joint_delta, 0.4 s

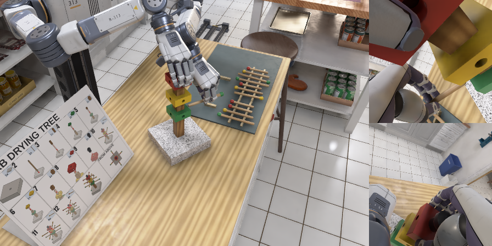R joints 98 14 -76 73 57 -94 67, 675 -43 290, 1 0 -100, 97 -24 1, 53, tips 16 13 124, 21 82 125, 4 81 125, -12 81 121, -27 89 109. L joints 84 16 -78 73 49 -78 42, 701 53 157, 4 20 -98, -98 20 0, 3, tips 14 -38 124, 23 -55 126, 6 -56 124, -10 -43 56, -22 -42 51. Torso joints 696. Base. Camera 1229 -622 882, -48 52 -70, 73 68 1

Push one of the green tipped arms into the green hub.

R495499497497500504499485t501534492i500479496m500490498r500495500l500500500 L507477489482483478517497t506477490i497517492m500509496r500500500l500500500 B500500500
